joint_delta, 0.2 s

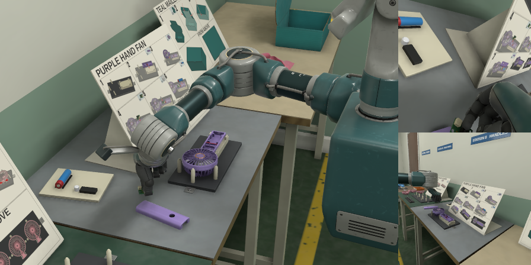R joints 90 18 -97 99 -117 111 -50, 527 -26 49, -4 -4 -100, 59 -80 1, 0, tips 18 35 106, 19 55 108, 6 43 67, -10 41 59, -22 40 54. Torso joints 586. Base. Camera -3 941 783, 34 -82 -47, -92 -39 1

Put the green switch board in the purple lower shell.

R512472495521620563692500t500503499i500497499m500500500r500500501l500500500 B500500500
